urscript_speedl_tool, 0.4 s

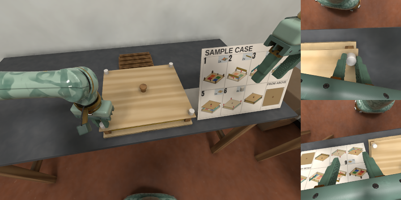R 291 210 243, 1 100 -1, -97 0 -24, 52. L -177 430 225, 0 100 0, -100 0 9, 20. Base. Head 0 52. Camera 516, 0 79 62, 100 0 0

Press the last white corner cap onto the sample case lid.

speedl(in_tool([0.000, 0.000, 0.000, 0.00, 0.00, 0.00]), a=5) # right
rq_move(134) # right
speedl(in_tool([0.000, 0.000, 0.015, 0.00, 0.00, 0.00]), a=5) # left
rq_move(254) # left
set_base([0.000, 0.000, 0.000])
set_head([0.00, 0.00])
